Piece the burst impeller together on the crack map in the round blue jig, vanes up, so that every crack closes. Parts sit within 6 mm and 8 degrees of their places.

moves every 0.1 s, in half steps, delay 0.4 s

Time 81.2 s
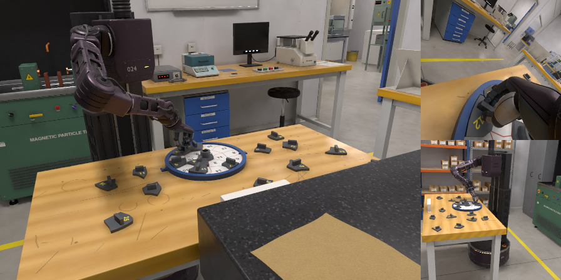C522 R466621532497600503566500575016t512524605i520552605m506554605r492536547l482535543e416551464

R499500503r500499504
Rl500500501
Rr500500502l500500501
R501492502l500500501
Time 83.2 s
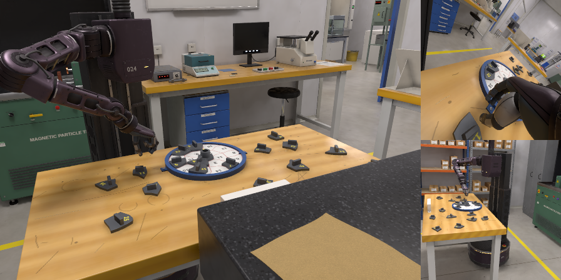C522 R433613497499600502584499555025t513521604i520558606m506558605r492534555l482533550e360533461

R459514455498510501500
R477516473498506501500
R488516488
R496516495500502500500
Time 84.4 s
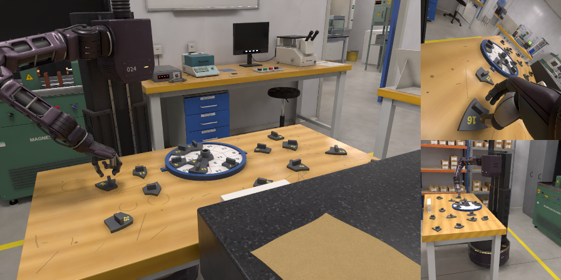C522 R411618474501600501592499540025t513521604i520558606m506558605r492534555l482533550e342530471

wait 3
R502510504499500503500t500501500i500499500
R502522504t500505499i500497499m500498500r500500499
R502530504t500505500i500494500m500496500r500499500
R501528502t500504500m500496500r500500501
R501520502t500503500i500496500m500496500r500500501
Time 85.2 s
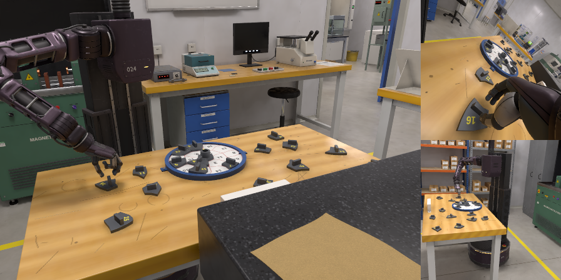C522 R411618474501600500592499540025t512521604i520558606m506558605r492534555l482533550e343530470

R501512502t500503500i500494500m500496500
Rt500503500m500496500
R503500501t500503500i500495500m500496500
Rt500504500i500499499m500495500
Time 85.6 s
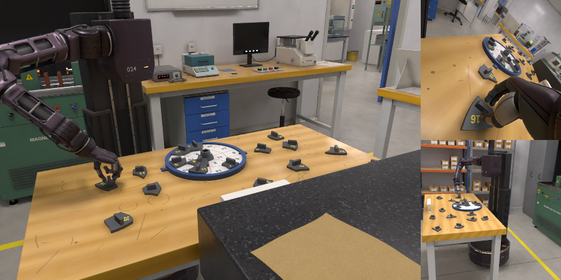C522 R411623474499600500592500540016t513525604i520554606m506555605r492533555l482533550e345532469

Rt500499500m500495500
Rt500501500i500498500m499500500
Rt501506498i499495499m499499499r500500499
Rt501512496i499494498m500497498r500500497l501500498
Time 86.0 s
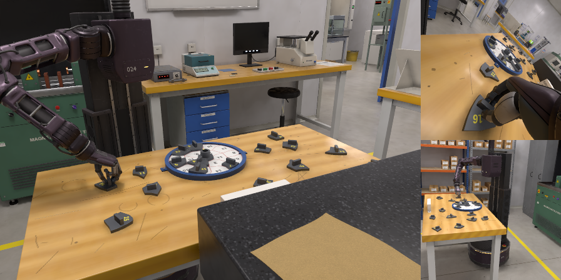C522 R411625474499600500592500540008t513528605i520548606m506550605r492534556l482533550e346533468

R501494502t501514496i499493498m500495498
R501482502500494500500t501512496
R508466507498486501500r500500498l500500498
R519452518498478501500i498493497m499495497r500500498
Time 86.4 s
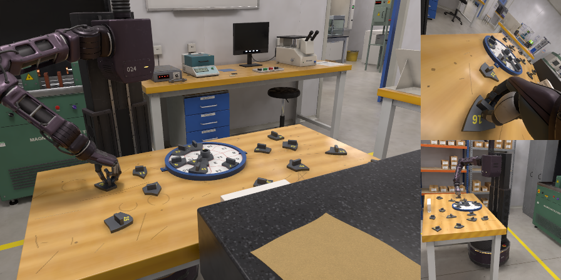C522 R411625474500600500592500540007t513528605i520547606m505548605r492534555l482533550e346533468

R538446533498470501500r500500498l500500498
R557444551496460502500
R576452568495452504500r500500498l501501498
R592466579493450503500e605504445
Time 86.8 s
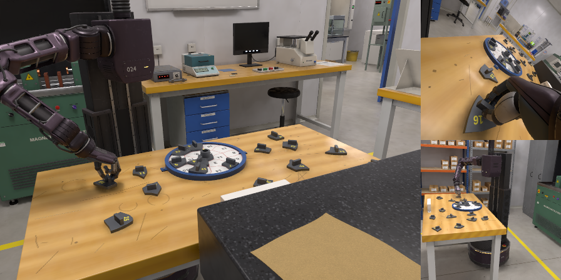C522 R412621475499600500589501545006t512529604i521547606m505548605r492534552l482533547e345531469

R601482590493448503500
R602492592495448503500r500501498l500500498
R601496594494448501500
R601498594493448499500
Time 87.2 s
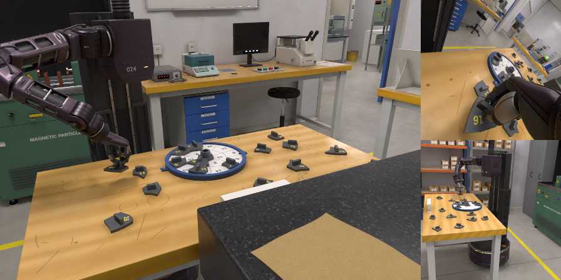C522 R423611485498600497573504568006t512529604i520547605m505548605r492534550l482534545e357531462

R594498589493450499500e665514503
R584498580493454499500r499501499l500501500e649510517
R566500562495464498500e615508524
R545506545497472499500e581508522
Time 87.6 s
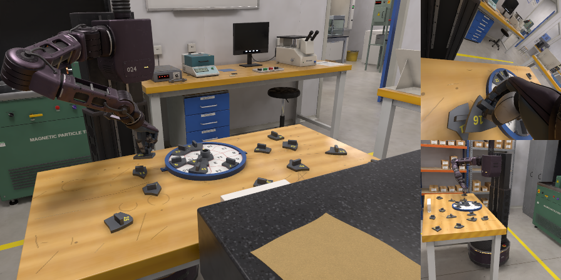C522 R441609500499600492549508587006t512529604i520547605m505548605r492534548l482534544e380534455

R528512527499482498500
R513516514
R506514508
R502512504500500500500
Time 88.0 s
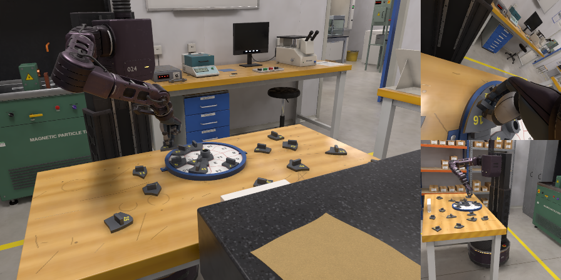C522 R457609515502599487521512597006t512529604i520547605m505548605r491535547l482535543e409536457

R501508502
hold
hold
hold
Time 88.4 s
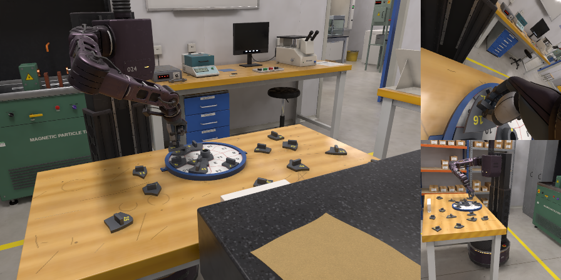C522 R461612518504599487513512598006t512529604i520547605m505548605r491535547l482535543e416538459

hold
hold
R499500503
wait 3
R503512505497506503500
R503524505496512506500
R503528505498512505500
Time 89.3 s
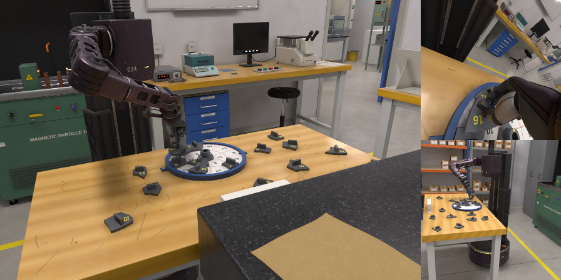C522 R461613518504599487513512598006t512529604i520547605m505548605r491535547l482535543e416539460

R502524504
R499518503
R499512503m501496498r500501499
R501506506
R501502511
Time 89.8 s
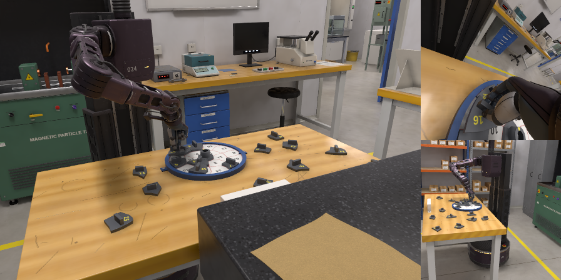C522 R461617519500599486518514597006t512529604i520547605m505548605r491535547l482535543e417541461

R502500508503500501500
R502502504510500502500
R502504499515500504500
R501504497518500505500
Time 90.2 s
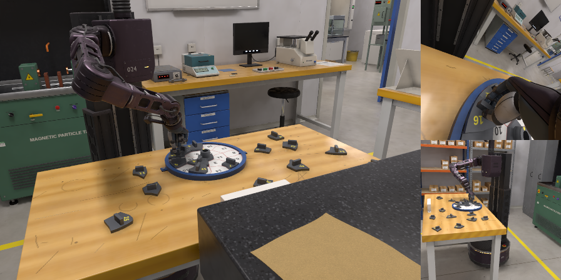C522 R461620519500599486519514597006t512529604i520547605m506548605r491536547l482535543e417544461

R500506496513500505500
R500508496510500502500t501509497i499495498m499497499
R501506497t500503499i500498499m500499499e496504500
Rt500499500i500501500m500501500e500498500
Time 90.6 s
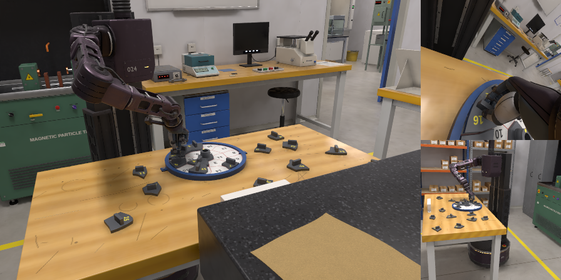C522 R461621520498600493519507598006t512529604i520547605m506548604r491536547l482535543e415546461

Rt500497500i500503500m501503500
Rt500496500i500505500m500504500
Ri500504500
Ri500504500r500499502l500500501
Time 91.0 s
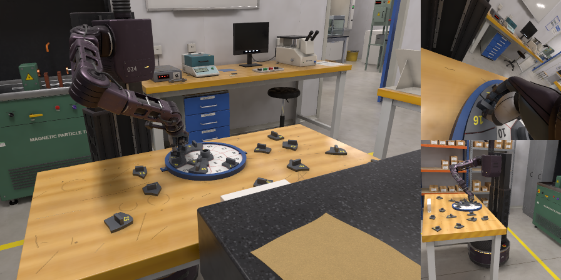C522 R461622519497600499519501598007t512528604i520547605m506549605r491536547l482535543e414547461

Rm500501500r500499503l501498503
Rt501500500m500501501r500497504l500498504
R501500502i500501500m499501501r500499505l500499502
Rl500500501
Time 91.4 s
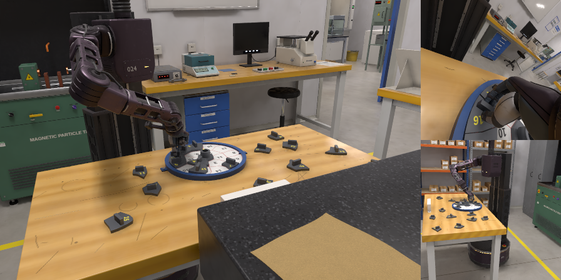C522 R461622519497600499519502598014t512525604i520551605m506552605r491536547l482535543e414547461

Rr500501503l500500501
Rr500500502
Rr500500502l500500501
R501492502l501500501
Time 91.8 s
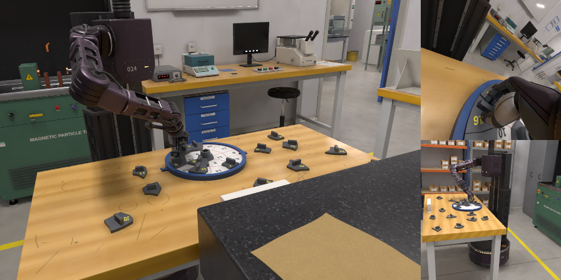C522 R461622519497600499519502598017t513524604i520554605m506554605r492534552l482533546e414547461

R501476502l501500501
R497460493500502500500l500500501
R492452477499504498500l500500502
R485462454500510496500t500496500i500504500m500504500
R477480427499514494500
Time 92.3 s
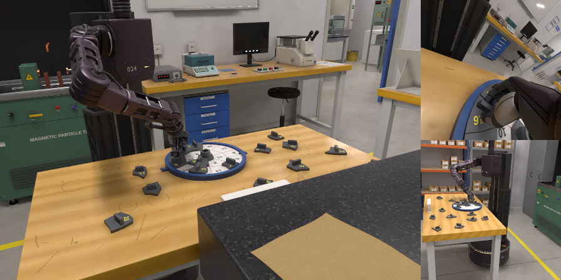C522 R461621519497600499519502598017t513524604i520554605m505554605r492534555l482533548e414547461

R468494402498520490500e407482479
R462500381497522488500e394484485
R458500367496526486500e388484492
R457500365495526489500
